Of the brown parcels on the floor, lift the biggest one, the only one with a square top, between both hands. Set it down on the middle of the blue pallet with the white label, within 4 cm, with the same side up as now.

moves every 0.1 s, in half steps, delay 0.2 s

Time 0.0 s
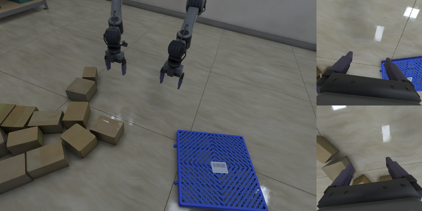C546 R446658467500600500593500462094e440572552 L526654439500600500593500462094e554573521

hold
B503499500
B509496499
B519492498
B528488497
B537485496
B545482496
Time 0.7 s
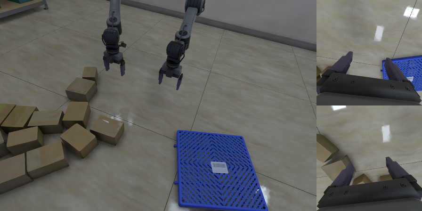C546 R442659463500600500592500462094e435572546 L521654435500600500592500462094e548573515

B551480495
B555477495
B559476494
B561475494
B562474494
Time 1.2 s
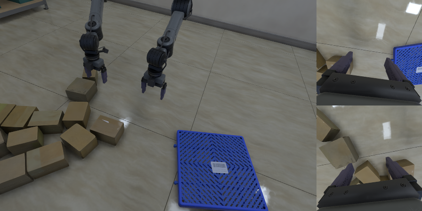C546 R417659441500600500592500460094e413572526 L496654411500600500592500460094e526573492

B561474494
B559476494
B556478495
B551479495
B545481496
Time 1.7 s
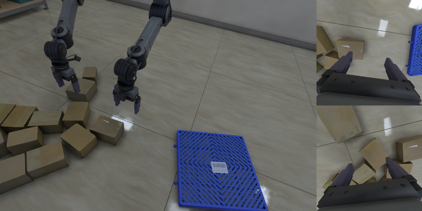C546 R388658417500600500591500458094e387572502 L467654385500600500591500458094e500573466

B537485496
B529488497
B520492498
B511495499
hold
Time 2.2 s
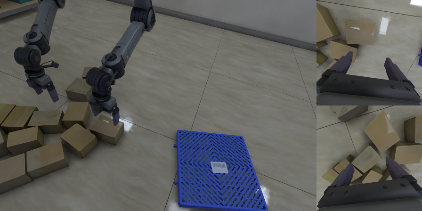C546 R372658403500600500590500457094e372572489 L450654371500600500590500457094e484573451

hold
hold
hold
hold
hold
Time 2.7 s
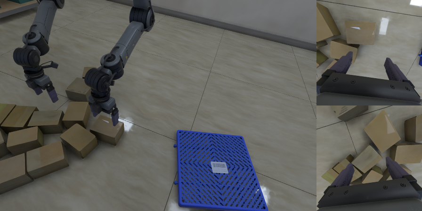C546 R373659405500600500590500457094e372572489 L451654372500600500590500456094e483573451

hold
hold
hold
hold
R498502512498500498462 L491504517502500502462
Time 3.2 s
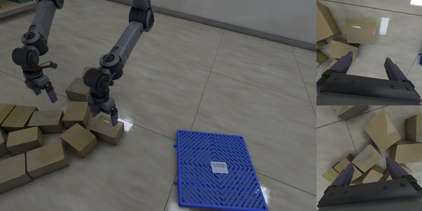C546 R372658404500600500590500457094e371572488 L450654371500600500590500456094e483573451

R495506528497498493500 L481508537503498507500
R493512549498496489500 L469514565502496511500
R492516564496496487500 L461518586504496513500
R491518570494496487500 L460520592506496513500
R492516566494496487500 L461520586506494513500
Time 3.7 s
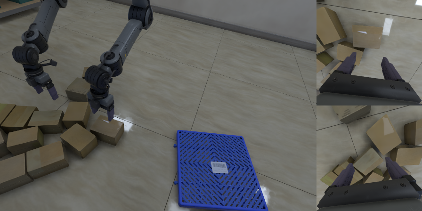C546 R371661413507600498591492459077e375573498 L444656383493600502591507458060e481572461

R493516558494494487500 L460520582505494515500
R491516557495494485500 L458520580505496515500
R491516559495496485500 L458520584505496515500
R492518564495496485500 L459520586505494515500e499484547
R494518564495494483500 L461522586505494517500e518488534
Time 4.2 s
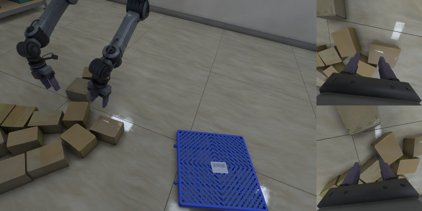C546 R368665430521597493591478464056e385571509 L432662407479598507590522463056e476568477

R494518562495494483500e511496504 L462522584507494518500e521488526
R495518558495494483500e495500503 L462522582507494518500e514488525
R491520559493494482500e485504501 L458524582506494520500e514490523
R489520559494492480500e483506495 L454524583506494522500e511492518
R490520561494492478500e476506487 L457524586506494522500e505492517
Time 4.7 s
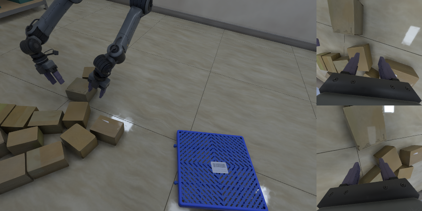C546 R367670447537592489587461471056e387570511 L421668430463592510587539471056e481565485

R497520560494492478500 L460526584508492522500e509496508
R497520558492492478500 L463526578508492522500e504500501
R496520552492494478500 L467524567506494520500
R494518542494494480500 L468520559506494520500
R492514531497494485500 L473516544505496515500e498506487
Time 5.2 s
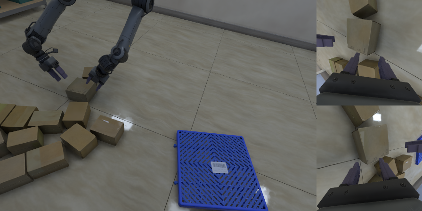C546 R366676463556582486579442480056e377572509 L411675452445582513580557479056e481564487

R496508522498496489500 L482512529504496511500e510508481
R502504511 L496508511e509506487
R504502501
R502502498500500500500
L502500500
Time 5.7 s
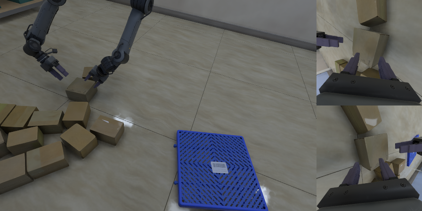C546 R365678469563576486575436484056e369573508 L407678459437577513575564484056e482565485

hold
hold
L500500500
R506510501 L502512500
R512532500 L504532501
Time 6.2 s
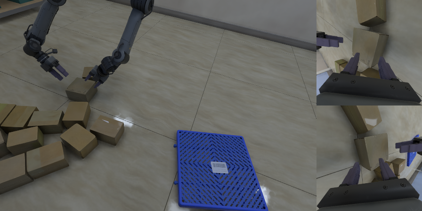C546 R364678468563577486575436484056e369573508 L407678459437577514575564484056e482565485

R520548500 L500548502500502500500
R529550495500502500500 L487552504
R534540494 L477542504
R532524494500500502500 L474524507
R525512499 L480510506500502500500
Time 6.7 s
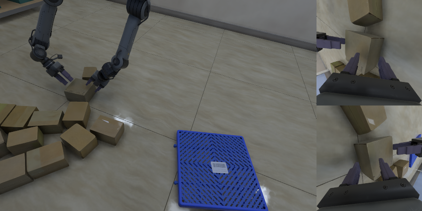C546 R371689468563576486574435483056e364573505 L404689460437577514575564483056e476569473

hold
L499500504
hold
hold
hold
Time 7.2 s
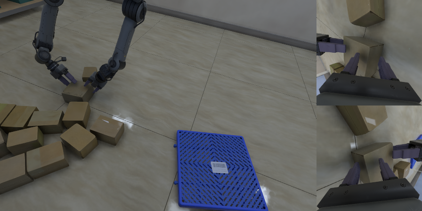C546 R374690468563577486575436483056e366573505 L402690461437577515575564482056e473570471

R496500489 L496500489
R492500480 L493500482500498500500
R487498471 L489500473
R486498469 L487500471500498500500
R488500475500498500500 L488500475
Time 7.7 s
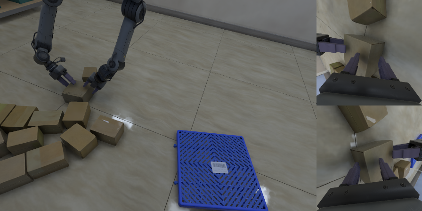C546 R372690464563577486575436483056e364573502 L401691458437577514575564483056e472570469

R491500482 L493500484
L497500493
R502500500
hold
hold
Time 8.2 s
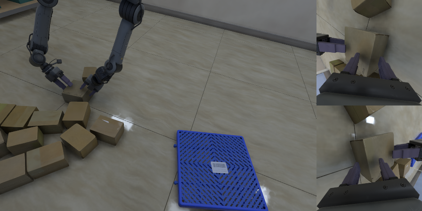C546 R370690460563577486575436484056e361573499 L399690454437577514575564484056e471571466

R511502496 L489502502500498500500
R522504494 L479504504
R523506496 L478502506
R515504499 L487502506
R514502501500500498500 L489500504
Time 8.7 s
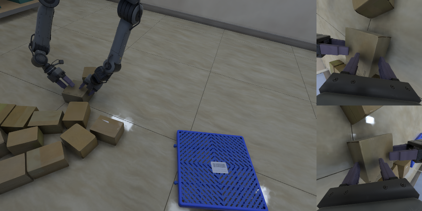C546 R374691459562577486575436484056e363573499 L396691455437577513575564484057e469571465

hold
R512500500500500498497 L491498502502500502497
R510500500500500498497 L491498502
hold
R512500500499500496497 L491498502499498504497
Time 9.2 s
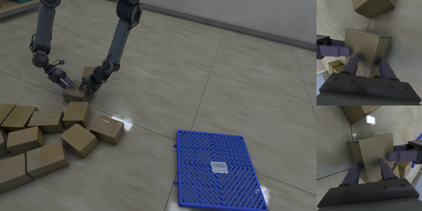C546 R374691459561578487576437483055e364573499 L396692455438578514576563484057e468571465

hold
R512498500501500496497 L489496504501500504497
hold
R514498501499500496497 L487496502501500504497
hold
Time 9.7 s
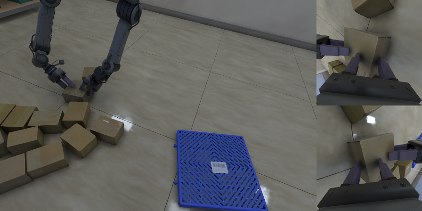C546 R374691459561578487576437483051e364573499 L396692455438578513576563485053e468571465

R514500501499500496497 L487494504499500504497
hold
R514498501501500496497 L485496503501500504497
hold
R515498499499500496497 L487494502501500504497
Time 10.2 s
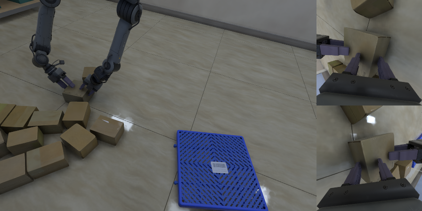C546 R373692460561578487576437483048e364573499 L396692455438578513576563484052e468571465

R515498499499500496497 L487494502502500502497
R515500499499500496497e477498494 L487496504500500502497
R515500499499498496497e463496493 L485496503499500504497
Re463496493
R513498498499500496497e465496491 L483494503501500504497
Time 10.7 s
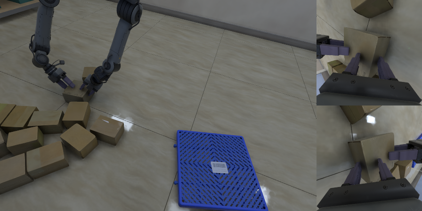C546 R374692460562578487576437484048e360572499 L397692455439578513576563484052e468571465

R514498501499500496497e468496488 L485494503501500504497
R514498501501500496497e472494485 L487494504501500504497
R515496499501500496497e475494483 L487494504501500504497
R515498499499500496497e477494481 L485494503501500504497
Re479496480
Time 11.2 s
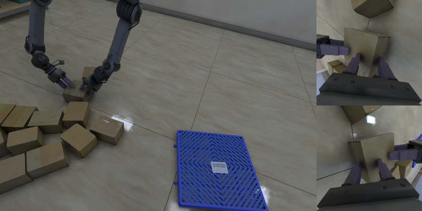C546 R373692459561578487576437483048e352571497 L396692455438578513576563485051e468571465

R514496501499500496497e483496483 L485494503501500504497
Re487494483 L485494503501500504497
R515496499501498496497 L485494503501500504497
R515498499501498496497e490498488
Re489498494 L485494501499500504497
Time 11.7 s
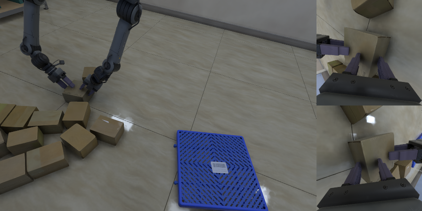C546 R373692460562578487576437484048e347570493 L396692455439578513576563485051e468570465

R515492499499500496497 L485490503
R515484499 L485484503
R516472501 L485470503501500504497
R516458501499500496497 L487456506
R514442503 L487440506e534486547
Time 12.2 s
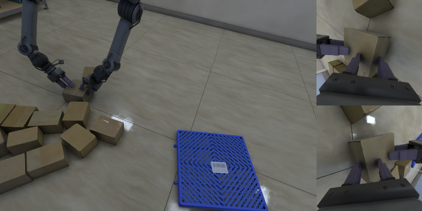C546 R373689459562578487576437484048e345570501 L397689455439578513576563484051e470570470

R514426501 L485426505e546484547
R515418499 L485418501
R515416497 L485414501501500506497
R513426498499500494497 L484422501501500506497
R513442498499500494497e490488531 L483438503501500504497
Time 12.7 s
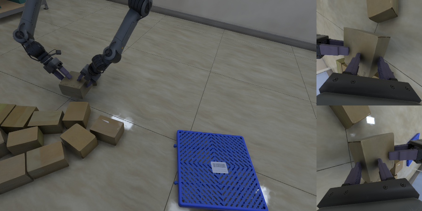C546 R374670460561578487576438483048e344567523 L397670455439578513576563485051e481565485

R513462498499498494497e492492519 L485458503501500504497
R515482499499498496497 L485480501501500506497
L485492501499500506497
R516498499499500494497 L488494500499500504497
R515498499499500494497 L485496501501500504497
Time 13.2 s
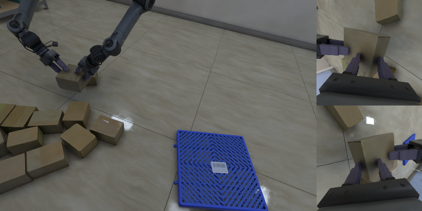C546 R373662460561578487576438483047e343565528 L396662455439578513576563485050e484562490

R513498498499500496497 L484496501501500504497
R513498498499500496497 L484496501499500504497
R515498499499500496497
L487496504
B500501500
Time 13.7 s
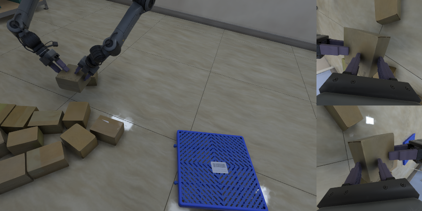C546 R373662460561578487576437483047e343565528 L396662455439578513576563485050e484562490

L485496503501500504500 B500505499
L485496501 B499510499
B499515498
R523498496499498494497 L494496499499500504497 B499520497
B499525496
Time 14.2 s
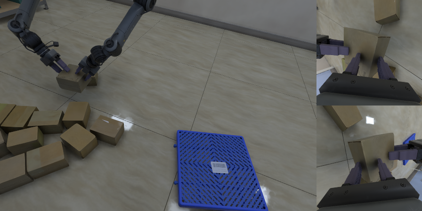C546 R376661459561578487576438483047e347565527 L399662454439578514576563485050e487562488

R519498496499500496497 B499530496
R517498497499500496497 B499534496
B498538495
B498543494
R519498497499500494497 B498547494
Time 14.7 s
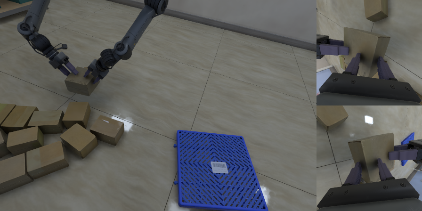C546 R392661453561578486576438482047e363565521 L415662448439578514576563483050e503562480

R521500496 B498551493
R520498494497500495497 B497555492
R517498495499500496497 B497558492
B497560492
R517498497499498496497 B497563492
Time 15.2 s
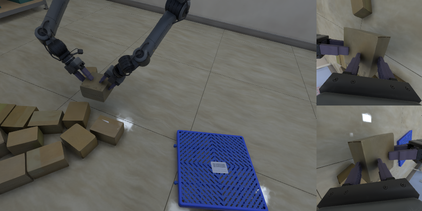C546 R418661442561578484575437480047e390565511 L440662436439578516575563481050e529562467

R515498497 B497566491
B498568491
B498570490
B497572490
B497572490
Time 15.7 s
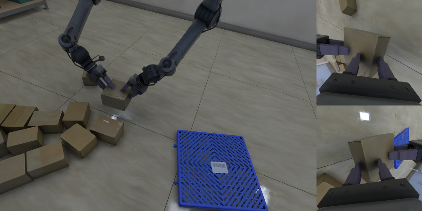C546 R450662428560578482575437477047e425565498 L472662421440578518575563478050e562562448

B497573490
B497574490
B497574490
B497573490
B497572490
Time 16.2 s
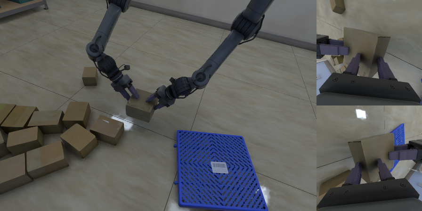C546 R485662410559578480574437474047e463565481 L507662403441578520574563476050e598562427

B497571491
B497570491
B497568491
B497566491
B497564491
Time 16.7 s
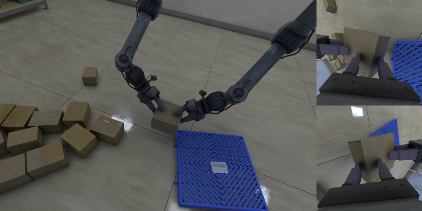C546 R518662392558578478573437472047e498565464 L540662384441578522573563473050e632562405

B497562491
B497558492
B498555493
B498551493
B498548493
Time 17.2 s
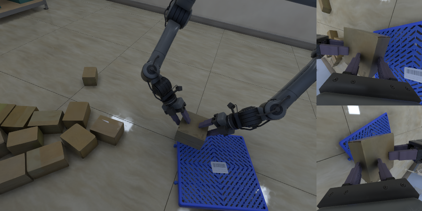C546 R546662376558578476572437470047e528565449 L568662367442578524572563471050e660562385

B498543494
B498539495
R511498498499500496497 B498535495
B499531496
R511498498 B499526497
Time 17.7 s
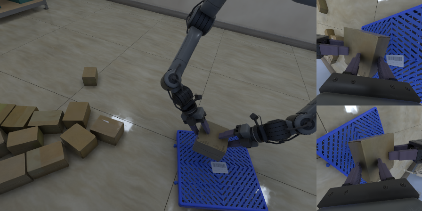C546 R565662364557578474571437468047e549565437 L587662355443578526571563469050e679562371

L482494507501500504497 B499520497
B499515498
B499511499
hold
R511498498497500495497
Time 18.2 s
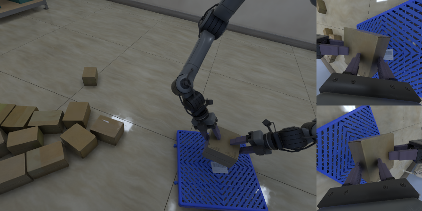C546 R574662358557578474571437467047e558565432 L595662349443578526571563468050e687562364

hold
hold
R513498496499500496497 L485496505501500504497
hold
hold
